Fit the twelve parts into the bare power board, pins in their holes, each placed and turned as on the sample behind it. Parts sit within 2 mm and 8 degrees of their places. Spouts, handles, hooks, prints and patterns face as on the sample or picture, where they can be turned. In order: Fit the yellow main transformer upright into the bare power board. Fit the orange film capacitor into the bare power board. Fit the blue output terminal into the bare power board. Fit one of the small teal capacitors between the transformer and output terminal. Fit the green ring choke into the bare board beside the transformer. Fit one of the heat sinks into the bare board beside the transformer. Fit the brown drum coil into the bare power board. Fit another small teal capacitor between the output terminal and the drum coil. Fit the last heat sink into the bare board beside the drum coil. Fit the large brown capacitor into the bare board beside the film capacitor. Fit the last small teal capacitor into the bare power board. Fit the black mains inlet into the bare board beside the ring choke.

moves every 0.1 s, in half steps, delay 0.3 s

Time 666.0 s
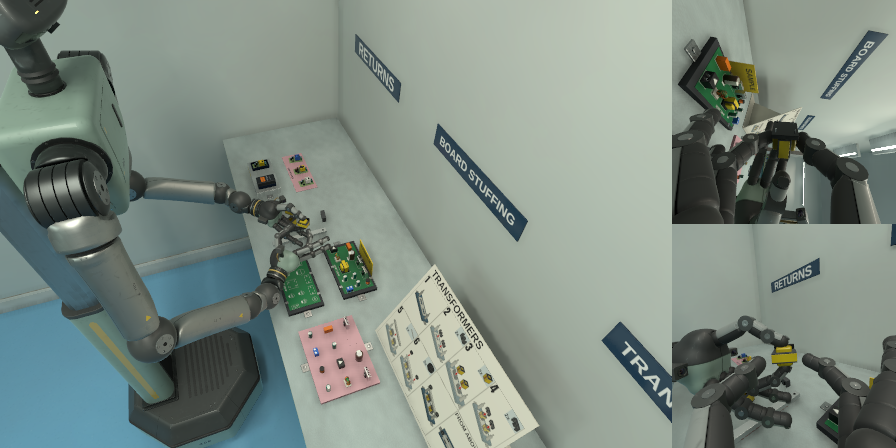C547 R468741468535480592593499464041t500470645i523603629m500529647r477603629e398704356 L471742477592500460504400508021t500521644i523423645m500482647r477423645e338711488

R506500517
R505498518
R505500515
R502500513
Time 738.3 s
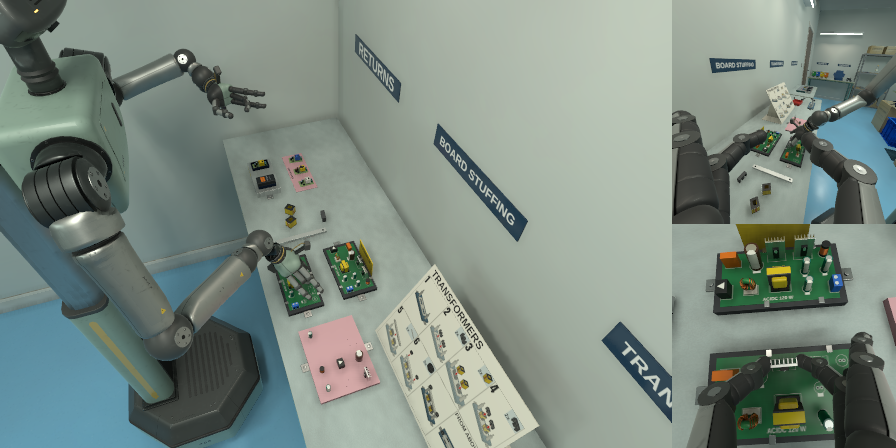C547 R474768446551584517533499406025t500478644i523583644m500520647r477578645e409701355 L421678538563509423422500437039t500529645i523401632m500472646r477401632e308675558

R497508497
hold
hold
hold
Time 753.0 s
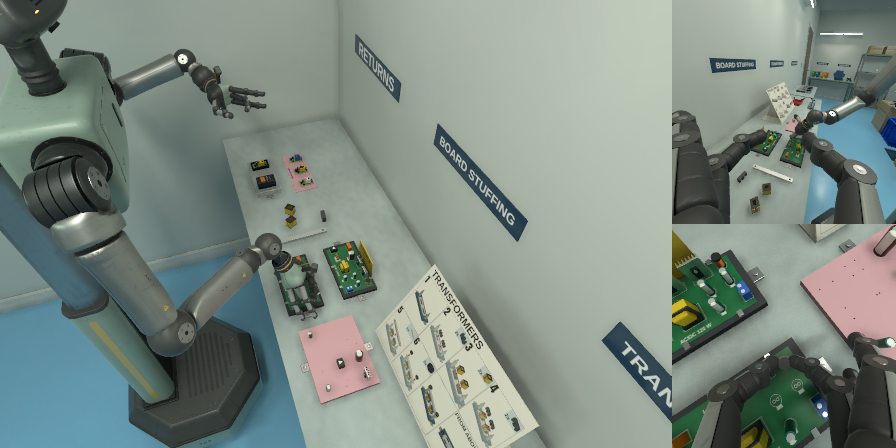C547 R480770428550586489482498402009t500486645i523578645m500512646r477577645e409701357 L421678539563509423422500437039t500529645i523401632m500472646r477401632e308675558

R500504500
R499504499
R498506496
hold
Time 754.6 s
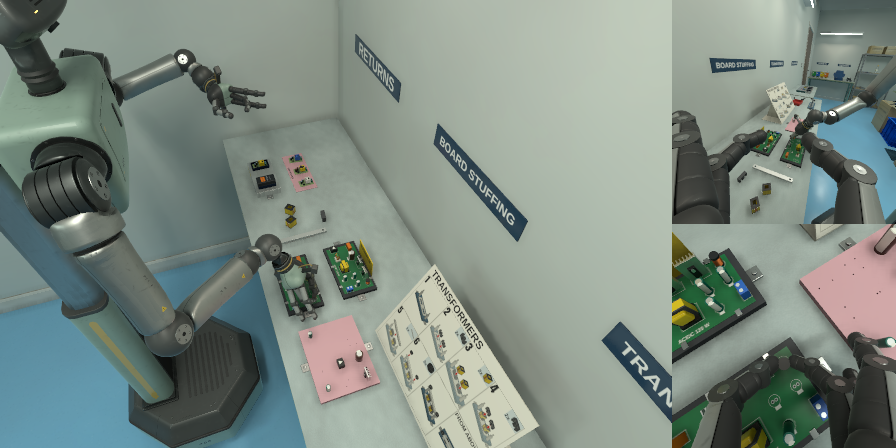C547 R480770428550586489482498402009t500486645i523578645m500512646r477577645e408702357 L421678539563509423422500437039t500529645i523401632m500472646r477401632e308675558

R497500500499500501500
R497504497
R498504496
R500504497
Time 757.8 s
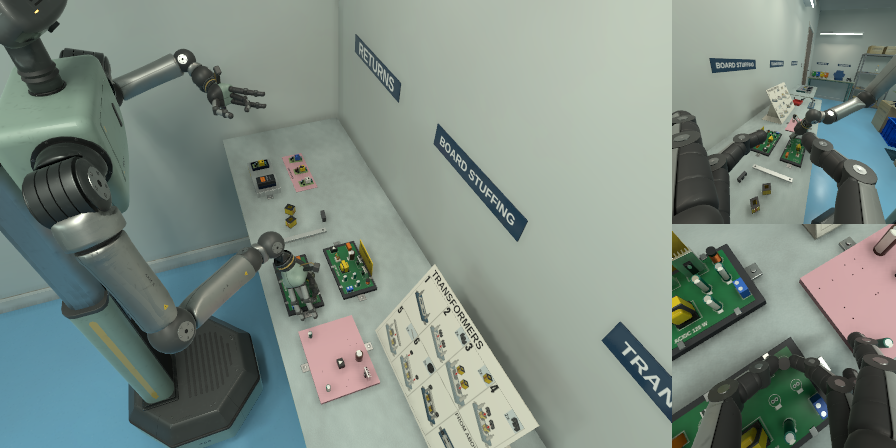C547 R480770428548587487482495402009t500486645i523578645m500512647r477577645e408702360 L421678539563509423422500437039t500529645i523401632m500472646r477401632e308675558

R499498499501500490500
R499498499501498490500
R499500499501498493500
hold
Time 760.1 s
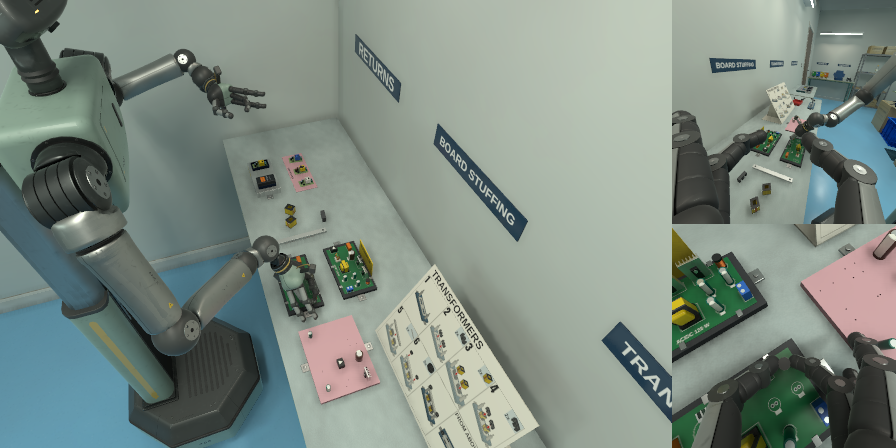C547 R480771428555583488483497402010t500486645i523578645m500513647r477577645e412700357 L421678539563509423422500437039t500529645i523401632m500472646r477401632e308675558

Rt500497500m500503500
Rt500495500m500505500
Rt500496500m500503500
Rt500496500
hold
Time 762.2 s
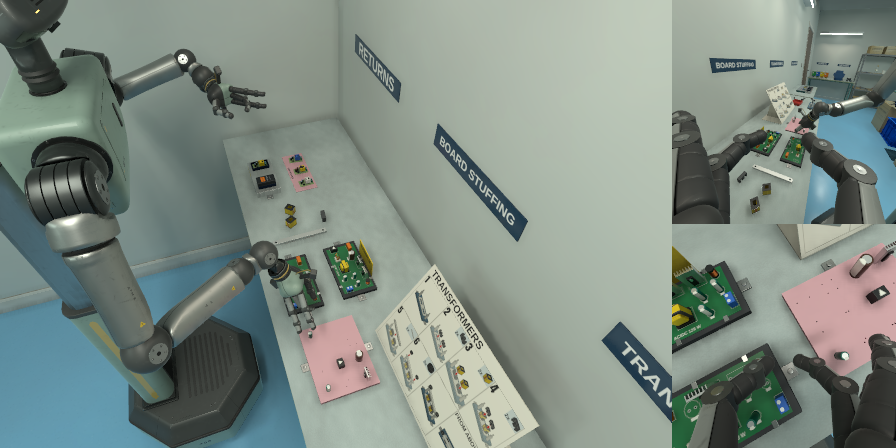C547 R479763413548587496495498400021t500480645i523597633m500518647r477598633e389702347 L421677538563509423422500437039t500529645i523401632m500472646r477401632e308675558

R497514453500490506500i500501499e472508526
R499510477r500504496
Rr500504496
hold
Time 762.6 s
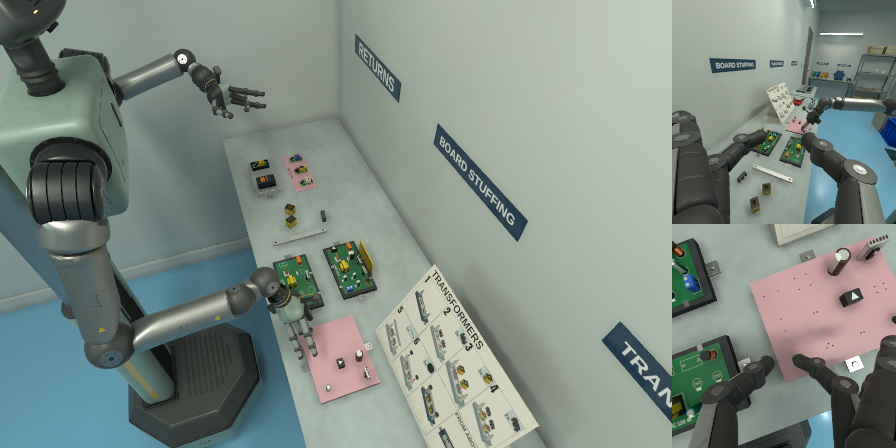C547 R478766398541591503507500400021t500480645i523602630m500518647r477598633e374706355 L421678539563509423422500437039t500529645i523401632m500472646r477401632e308675558

R499498499r500504496
hold
R499500499
R501504499
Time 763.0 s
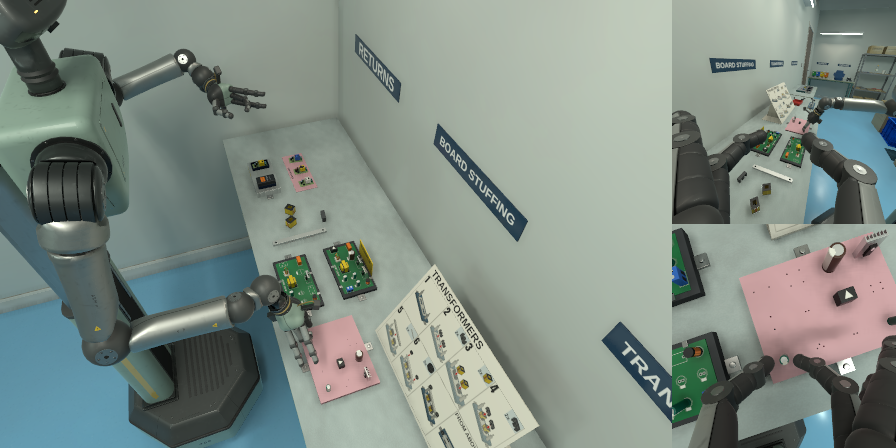C547 R478767396541591503508500400021t500480645i523603629m500518647r477598633e374706354 L421678538563509423422500437039t500529645i523401632m500472646r477401632e308675558

R501508499r500504496
R501512499
R500516497
R499514499
R499510499r500504496
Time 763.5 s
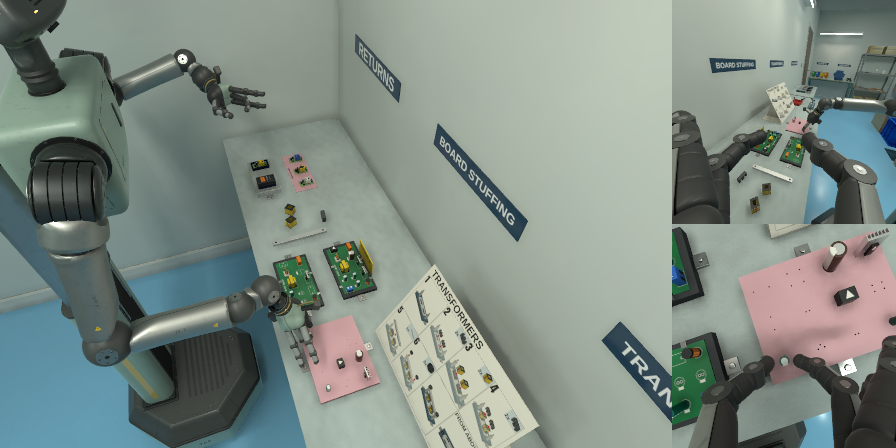C547 R478768396541591503508500400021t500480645i523603629m500518647r477598633e375706354 L421678538563509423422500437039t500529645i523401632m500472646r477401632e308675558

hold
hold
Rt500501500m500499500r500505495
Rt500504500m500495500
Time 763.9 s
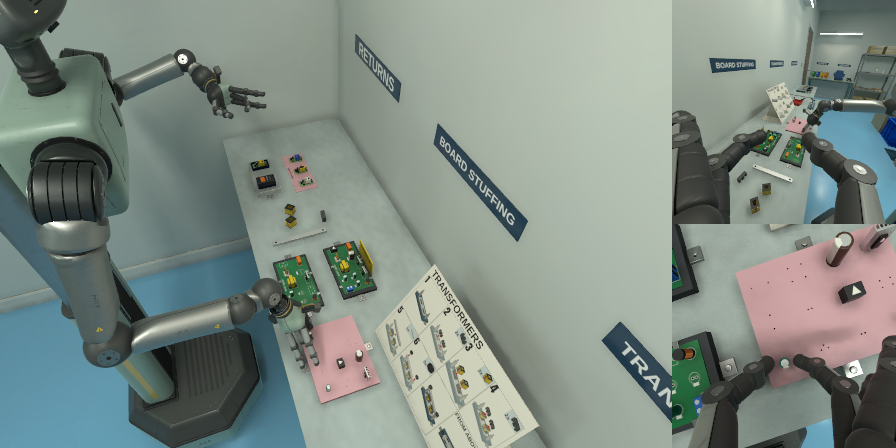C547 R479771397541591503508500400021t500480645i523603629m500518647r477598633e376705353 L421678538563509423422500437039t500529645i523401632m500472646r477401632e308675558

Rt500505500m500494500
Rt500505500m500494500
Rt500505500m500494500
Rt500505500m500494500
Rt500502499m500496498
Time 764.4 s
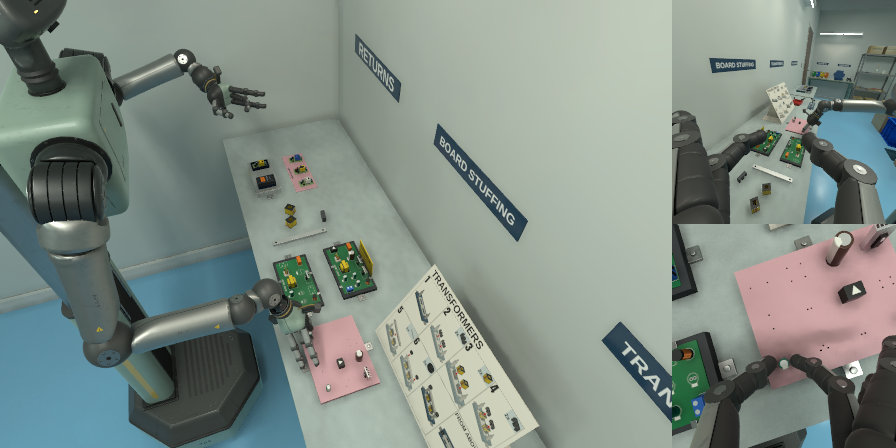C547 R479771396541591503508500400013t500483645i523603629m500514647r477598633e376705353 L421678539563509423422500437039t500529645i523401632m500472646r477401632e308675558

Rt500505497i500496503m500491495r500503498
Rt500508496i500494505m500486493r500499501
Ri500494505r500495504
Rt500508497i500494505r500493506
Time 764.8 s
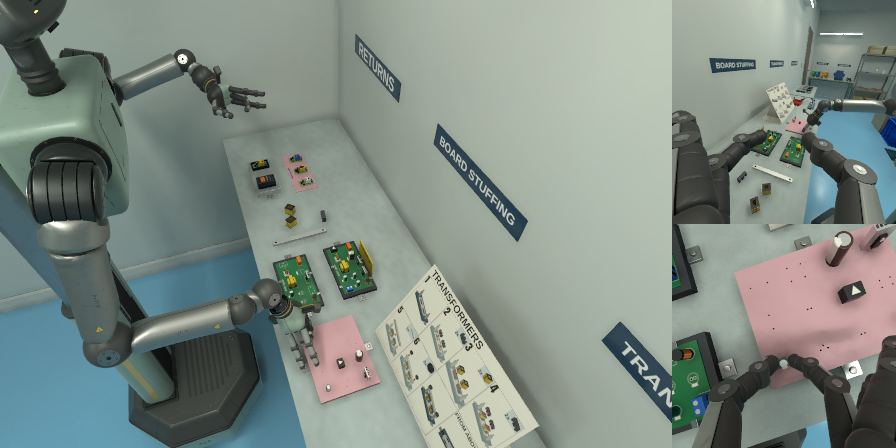C547 R479771396541591503508500400008t500485645i523602630m500511647r477598633e376705353 L421678539563509423422500437039t500529645i523401632m500472646r477401632e308675558

Ri500494505r500493505
Ri500493505
Ri500493504r500498501
R499494499
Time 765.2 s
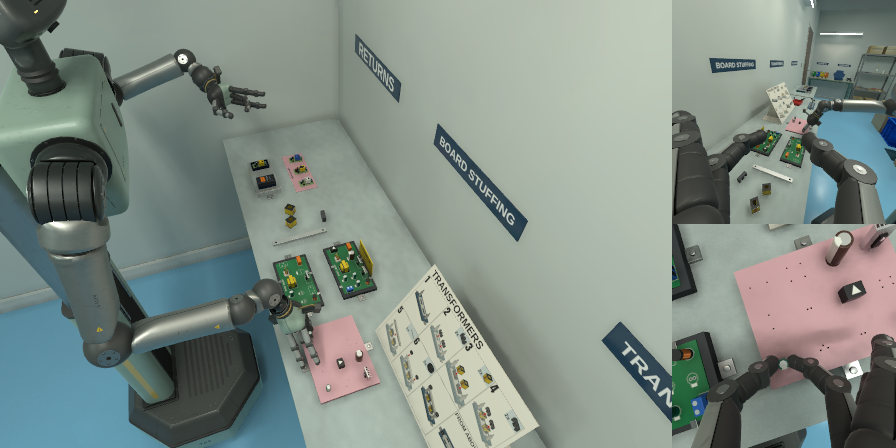C547 R479771396541591503508500400007t500486645i523594636m500511646r477592638e376705353 L421678538563509423422500437039t500529645i523401632m500472646r477401632e308675558

R499484501i500494504r500502499
R496470513i500493504
R492454528
R489458550499500501500i500497501
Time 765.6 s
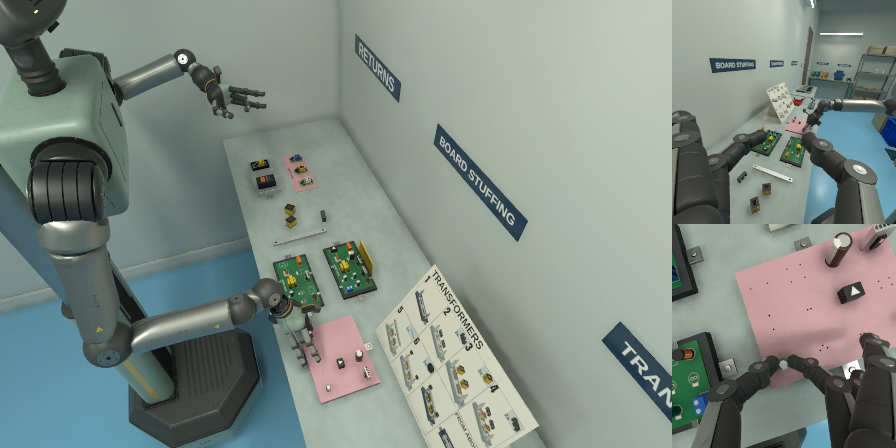C547 R479769396541591503508500400007t500486645i523587641m500511646r477585642e375706353 L421678538563509423422500437039t500529645i523401632m500472646r477401632e308675558

R485472568i500498501e534498493
R484490578i500497501e552494480
R484504581499500499500e560494486
R485516574e556496496
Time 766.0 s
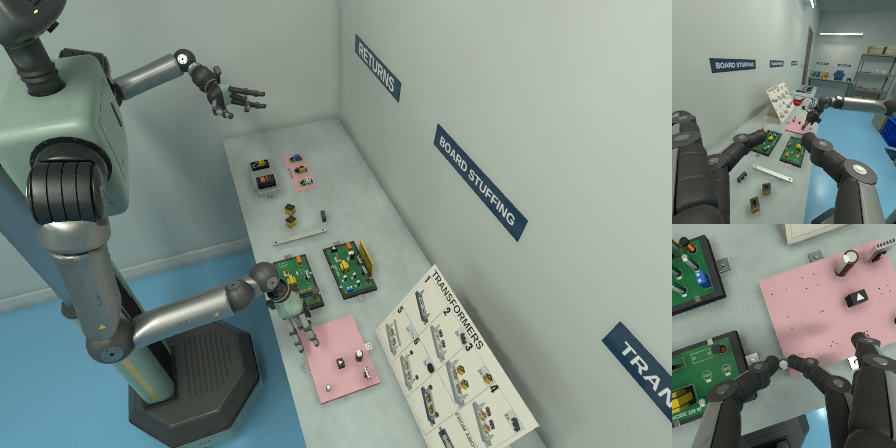C547 R476761407540591503508499400007t500486645i523581644m500511646r477588641e378706355 L421678539563509423422500437039t500529645i523401632m500472646r477401632e308675558

R486526561e551496504
R488524539
R493516516500498500500
R497508503
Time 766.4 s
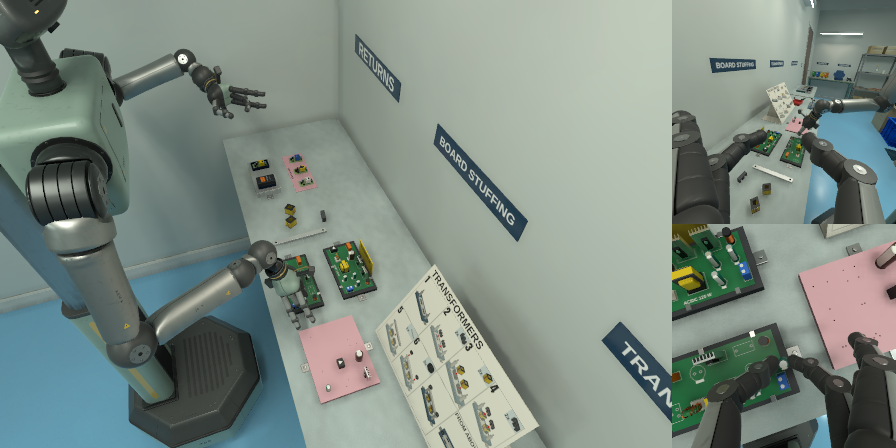C547 R473764423541591502508498400007t500486645i523578645m500511646r477588641e391705353 L421678539563509423422500437039t500529645i523401632m500472646r477401632e308675558

hold
hold
hold
R499500499
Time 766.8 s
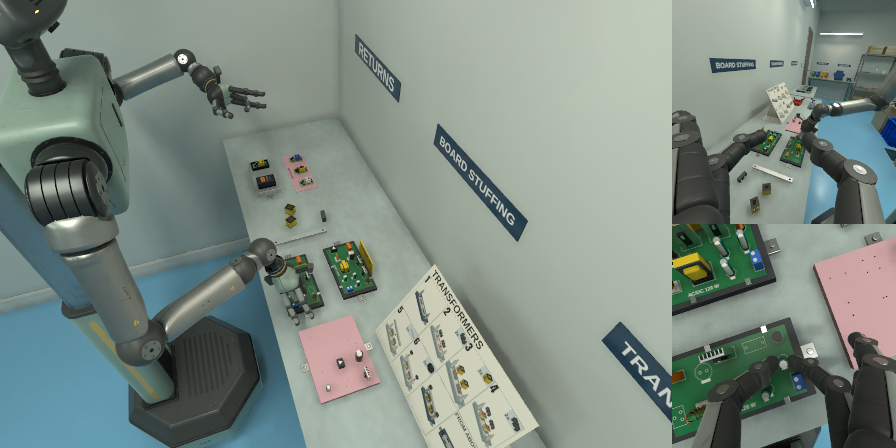C547 R472767426541591501509498400007t500486645i523578645m500511646r477588641e393704353 L421678539563509423422500437039t500529645i523401632m500472646r477401632e308675558

R499504499500502500500
R501508499
hold
R500502497
R497504497
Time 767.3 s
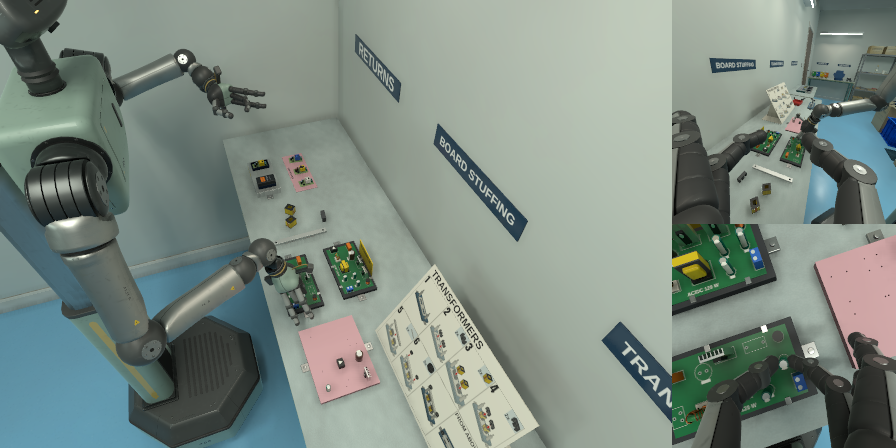C547 R473768426541591501508498400007t500486645i523578645m500511646r477588641e393705353 L421678539563509423422500437039t500529645i523401632m500472646r477401632e308675558

R497506497
R500504497
R500502497501500499500
R499502499
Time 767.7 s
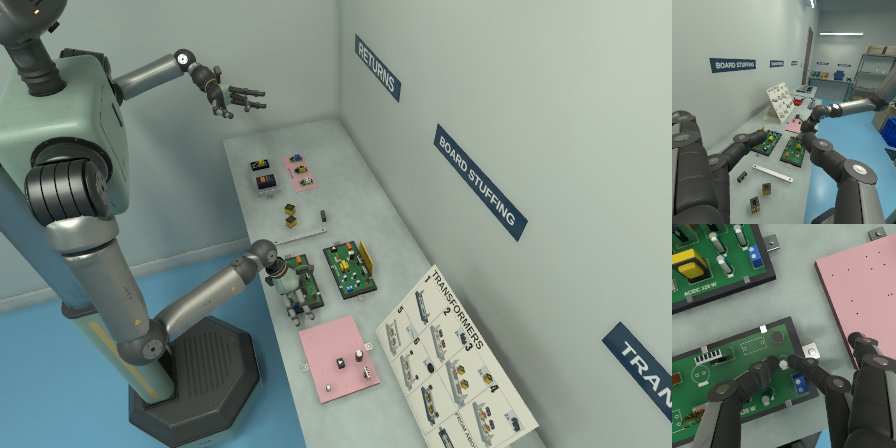C547 R473769426541591501508498400007t500486645i523578645m500511646r477588641e393705354 L421678539563509423422500437039t500529645i523401632m500472646r477401632e308675558

R499502499
hold
hold
Rt500507497m500488495
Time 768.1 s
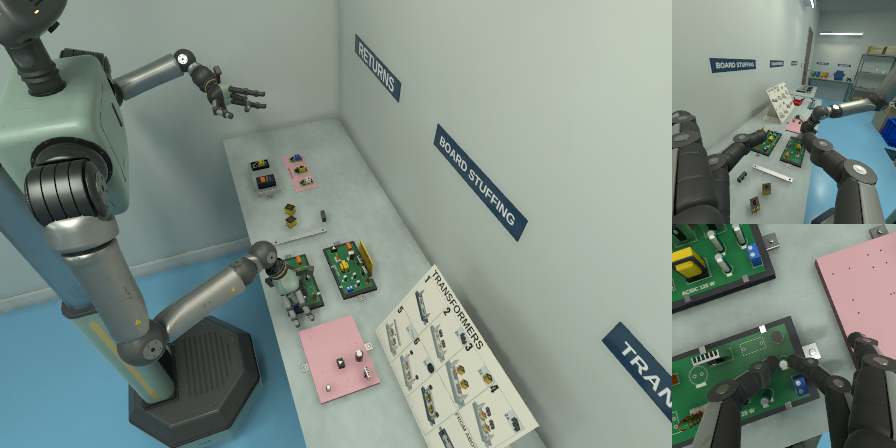C547 R473770426541591502508498400007t500486645i523578645m500511646r477588641e394704353 L421678539563509423422500437039t500529645i523401632m500472646r477401632e308675558

Rt500503499m500495498
Rt500499500m500501500
hold
Rt500499500
Rt500499500m500500499
Rt500498500m500502500
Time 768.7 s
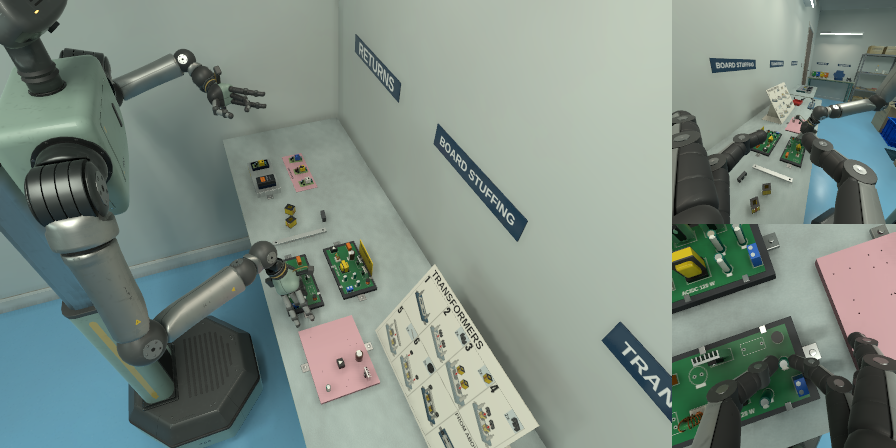C547 R473770426541591502508498400010t500485645i523578645m500512647r477588641e394704353 L421678539563509423422500437039t500529645i523401632m500472646r477401632e308675558

Rt500496500m500504500
Rm500503500
Rt500498500i500512494m500503500r500507495
Ri500514492r500506496
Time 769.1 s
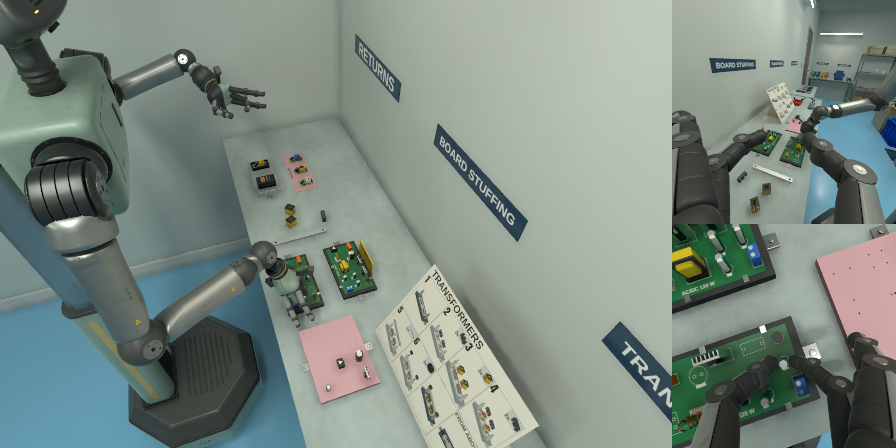C547 R473770426541591502508498400014t500483645i523578645m500514647r477588641e394704353 L421678539563509423422500437039t500529645i523401632m500472646r477401632e308675558

Ri500514492r500510492
Ri500513491r500508493
Ri500511492r500506495
Ri500508494r500505495
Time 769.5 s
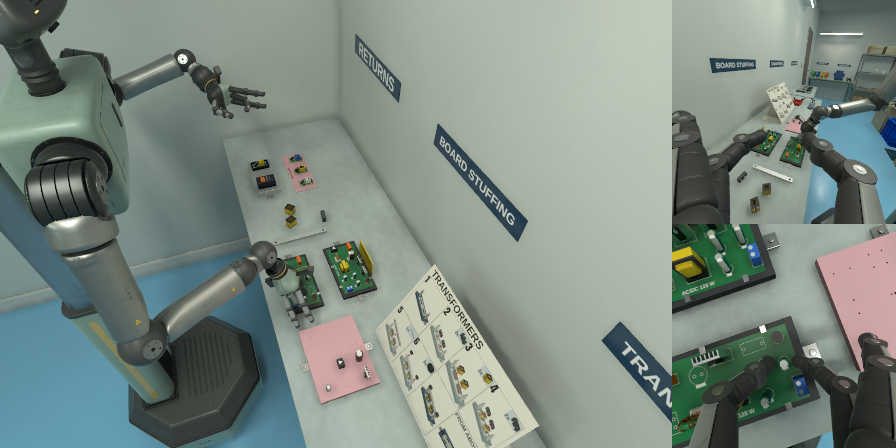C547 R473770426541591502508498400018t500481645i523591638m500517647r477594636e394704353 L421678539563509423422500437039t500529645i523401632m500472646r477401632e308675558

Rm500501500
R500494497t500499500
R500486497500502500500i500502498m500501500r500502499
R505468489500508503500m500501500r500501500
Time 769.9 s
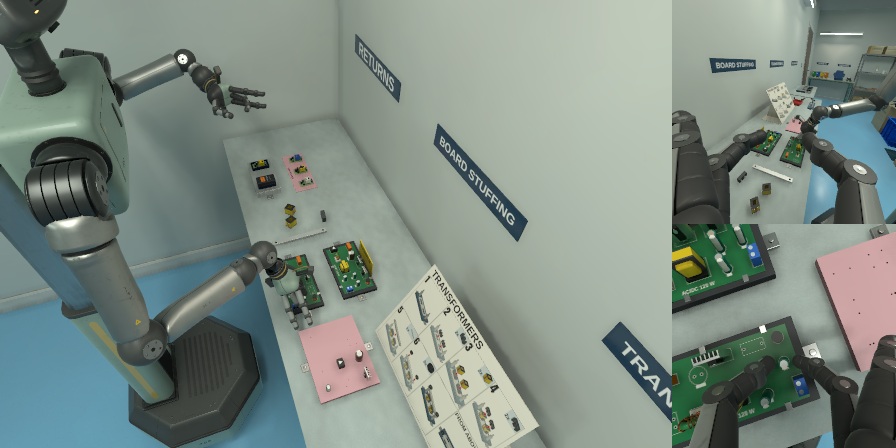C547 R473770426541591502508498400019t500481645i523601631m500517647r477601630e394704353 L421678539563509423422500437039t500529645i523401632m500472646r477401632e308675558

R518450475500514506500
R533452457500526508500
R548468438502540513500
R556482426503546514500
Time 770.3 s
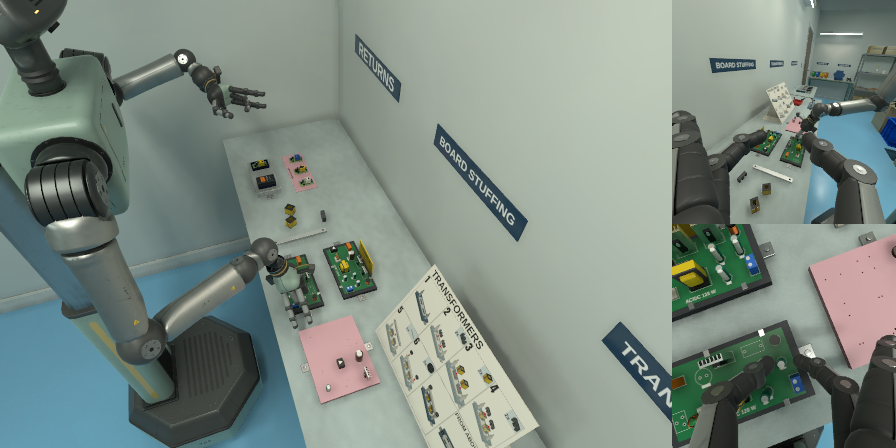C547 R475763423540592499502498400021t500480645i523601631m500518647r477603629e391706356 L421678539563509423422500437039t500529645i523401632m500472646r477401632e308675558

R557494425503548514500
R560498422503550514500
R559498423506548514500
R560498422507548513500
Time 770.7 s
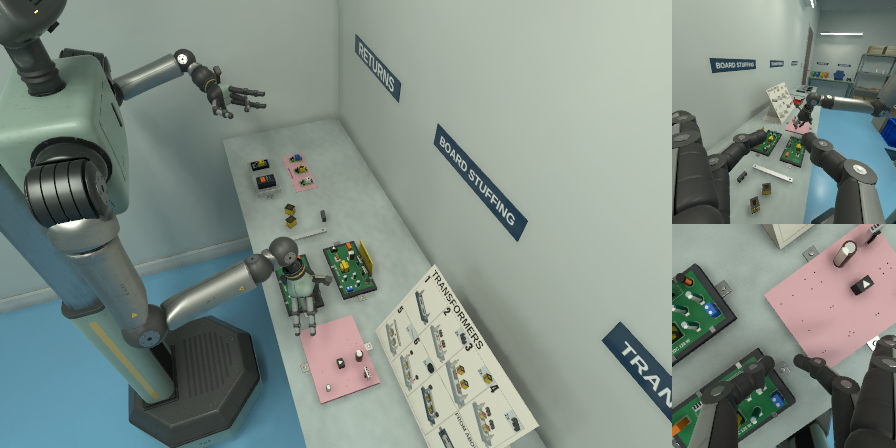C547 R486759409528596490470499405021t500480645i523601631m500519647r477603629e392709368 L421678539563509423422500437039t500529645i523401632m500472646r477401632e308675558

R559498421509550511500
R559498421510550510500
R557498422510548510500
R557502422513546510500
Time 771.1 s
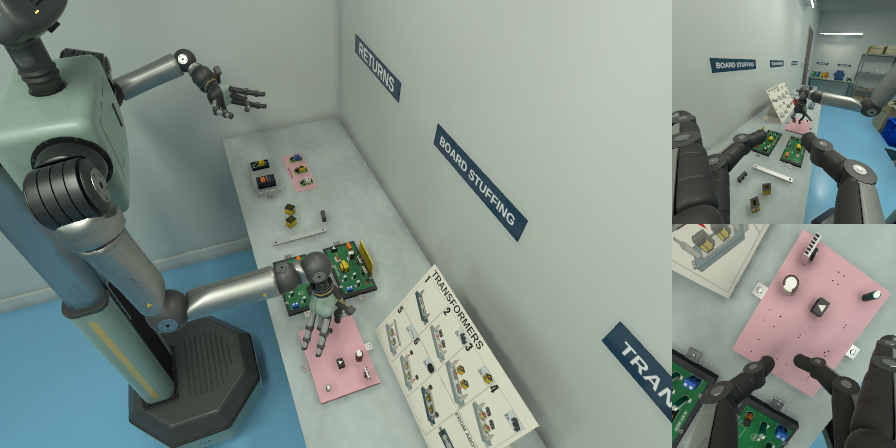C547 R499759392513598488438499422021t500480645i523601631m500519647r477602629e404707376 L421678539563509423422500437039t500529645i523401632m500472646r477401632e308675558

R559506421513548507500
R552514428511544505500
R541524440510536504500
R526524461506522503500
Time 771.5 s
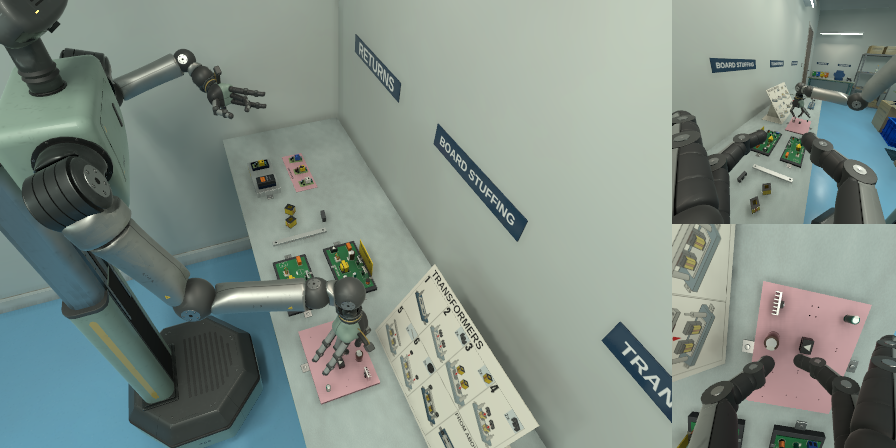C547 R513760376503600495414500449021t500480645i523601631m500519647r477602629e420701380 L421678539563509423422500437039t500529645i523401632m500472646r477401632e308675558

R511516483501510501500
R501506493
hold
hold
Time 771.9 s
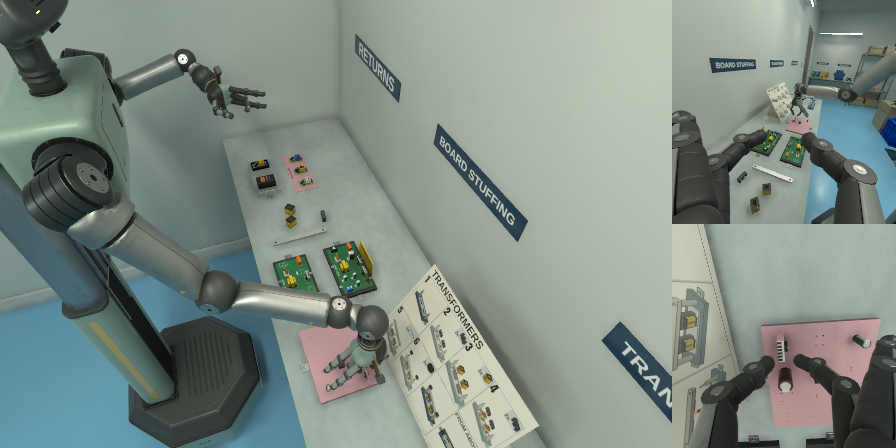C547 R519765367499600500406499466021t500480645i523601631m500519647r477602629e431694379 L421678538563509423422500437039t500529645i523401632m500472646r477401632e308675558

hold
R501504499
R503510497
R501518496e506494494
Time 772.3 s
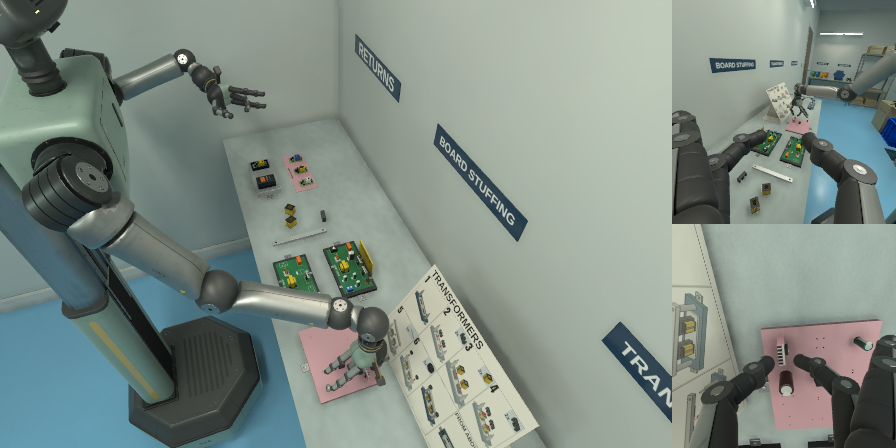C547 R519765367500600500406500466021t500480645i523601631m500519647r477602629e431694379 L421678538563509423422500437039t500529645i523401632m500472646r477401632e308675558

R500524497
R499520499
R499512499
R499506499
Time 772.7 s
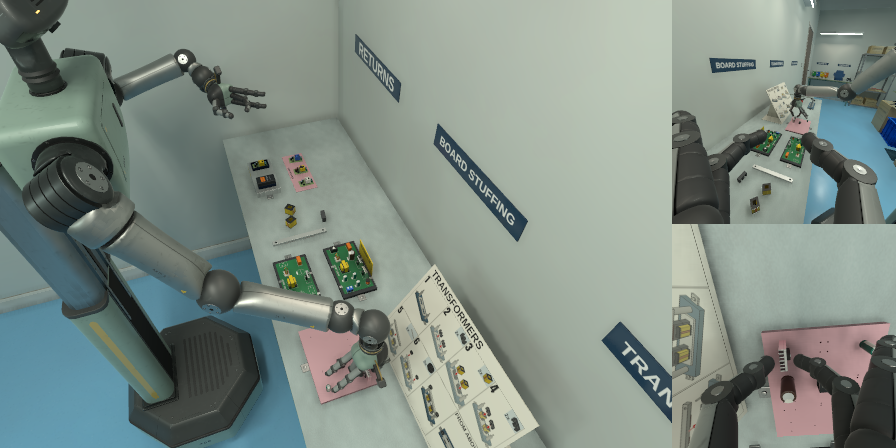C547 R520769367499600500406499466021t500480645i523601631m500519647r477602629e432693378 L421678538563509423422500437039t500529645i523401632m500472646r477401632e308675558

hold
hold
Rt500502500i500502498m500498500
Rt500505500m500495500
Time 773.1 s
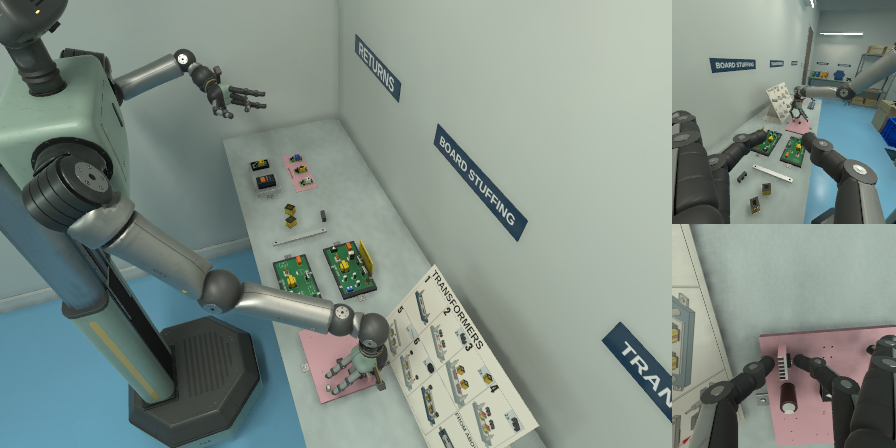C547 R520771367500600500406500466021t500480645i523601631m500519647r477602629e432693378 L421678538563509423422500437039t500529645i523401632m500472646r477401632e308675558

Rm500495500
Rt500505500m500495500
Rt500505500m500495500
Rt500505500m500499500
Rt500502499i500502498m500495498
Rt500505497i500499500m500489495r500497502
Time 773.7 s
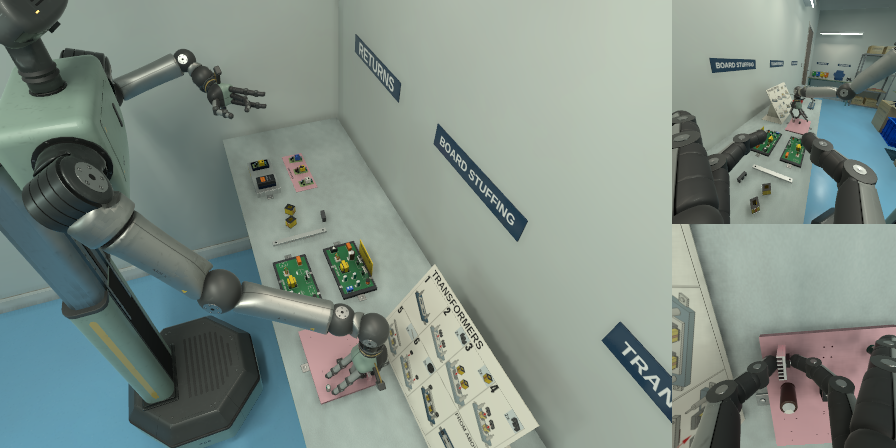C547 R520771367500600500406500466011t500485645i523600631m500514647r477602629e432693378 L421678538563509423422500437039t500529645i523401632m500472646r477401632e308675558

Rt500507496i500496503m500485493r500494505
Ri500494505m500486494r500494505
Rt500508497i500495504r500494505
Ri500497502r500494505
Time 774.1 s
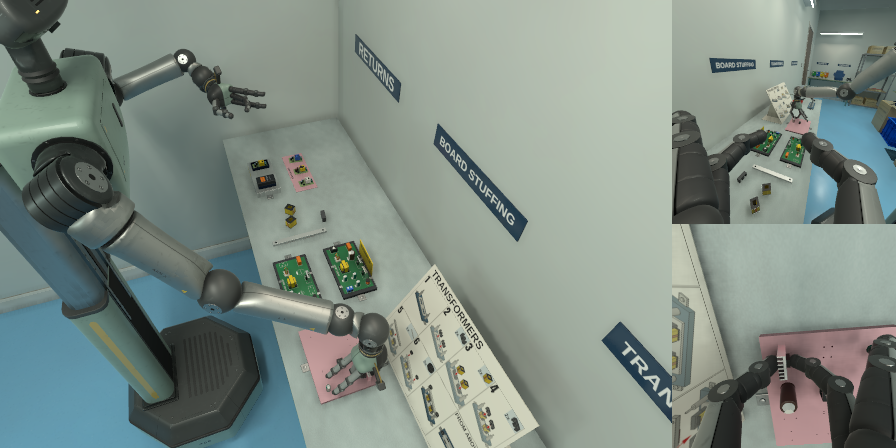C547 R520771367499600500406499466009t500486645i523596635m500513646r477599632e432693378 L421678538563509423422500437039t500529645i523401632m500472646r477401632e308675558

Ri500497502r500493505
R499496499
R499490499i500497502
R497480500r500496502
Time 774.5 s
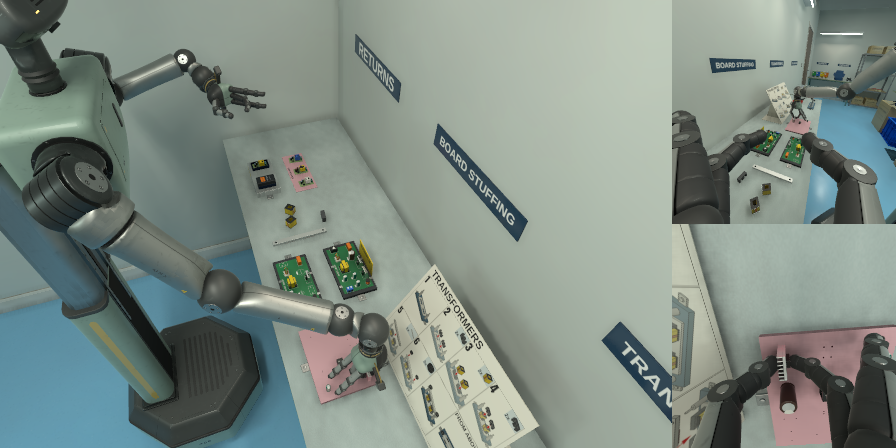C547 R520771367499600500406499466009t500486644i523591639m500513646r477594637e432693378 L421678538563509423422500437039t500529645i523401632m500472646r477401632e308675558

R497462503r500496502
R493448507r500495503
R481450529r500495503
R466466553
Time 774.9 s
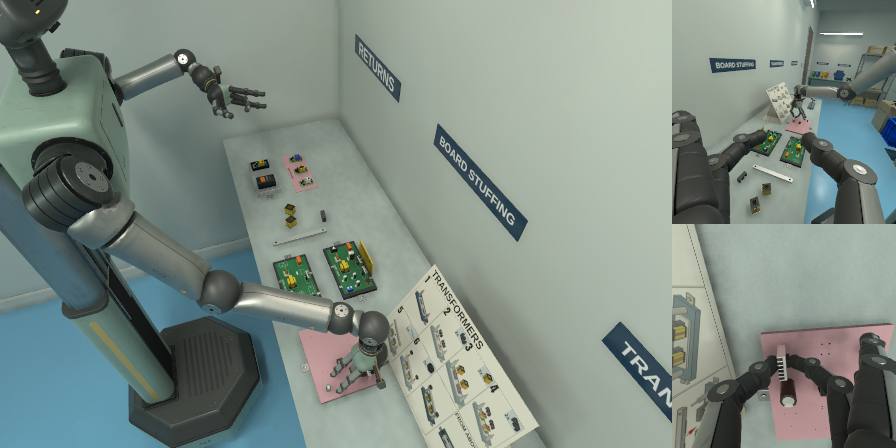C547 R520766367500600500406500466008t500486644i523588641m500513646r477586641e431694378 L421678538563509423422500437039t500529645i523401632m500472646r477401632e308675558

R454484575
R448494586
R444498593
R442500593
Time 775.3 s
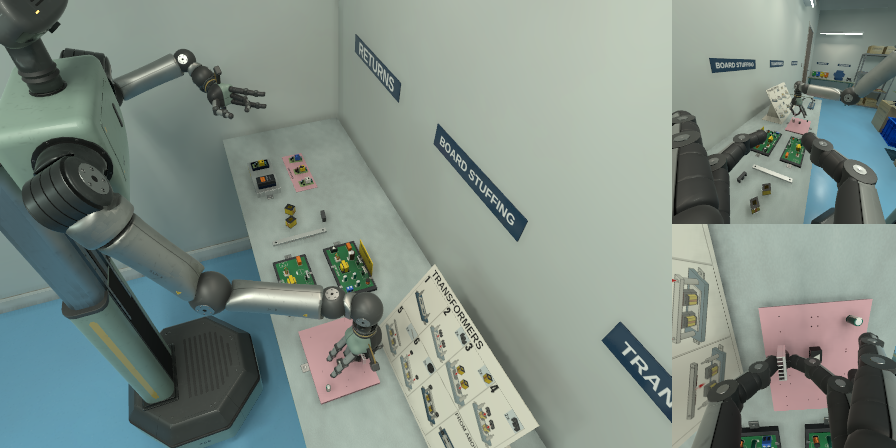C547 R515759375500600500406500466008t500486644i523587641m500513646r477582644e426698380 L421678538563509423422500437039t500529645i523401632m500472646r477401632e308675558

R444500591500502503500
R443500592
R444500593
R446500592
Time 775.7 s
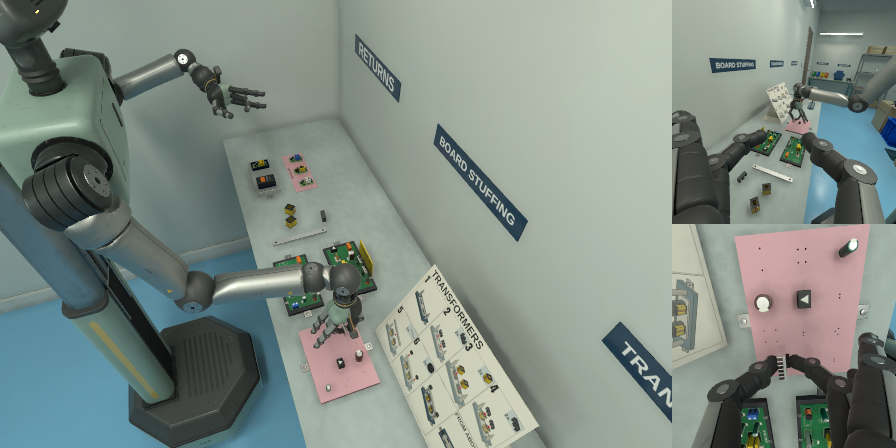C547 R502759396500600500406500466008t500486644i523587641m500513646r477582644e414704385 L421678539563509423422500437039t500529645i523401632m500472646r477401632e308675558

R444500593e486504512
R446500589e495500511
R448510583e495500517
R452520576500500503500
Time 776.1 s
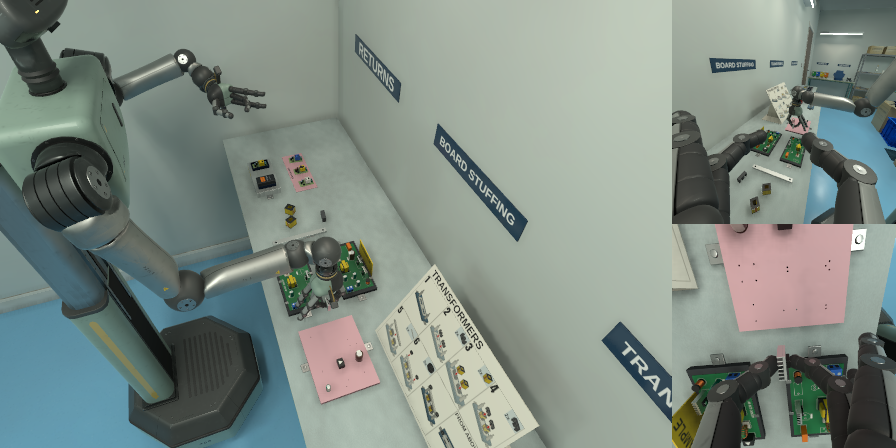C547 R489759419499600499406499467008t500486644i523587641m500513646r477582644e406707388 L421678539563509423422500437039t500529645i523401632m500472646r477401632e308675558

R467530552
R481534526
R493528507
R497518500
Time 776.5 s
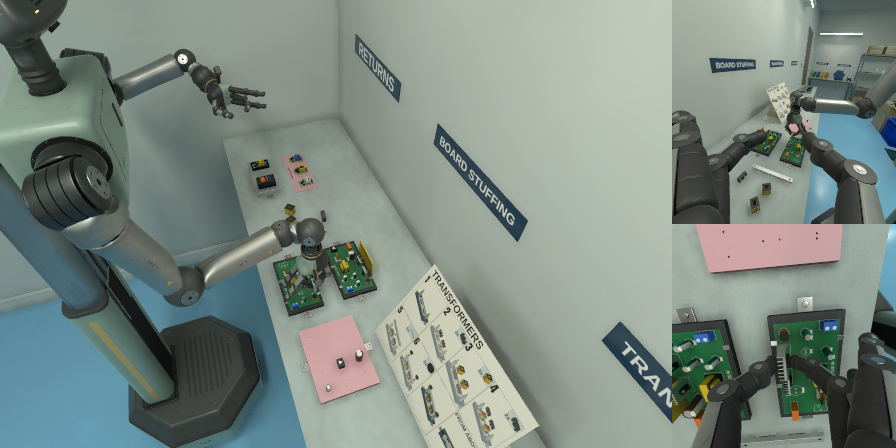C547 R479763435498600499406498467008t500486644i523587641m500513646r477582644e405707392 L421678539563509423422500437039t500529645i523401632m500472646r477401632e308675558

hold
hold
hold
hold
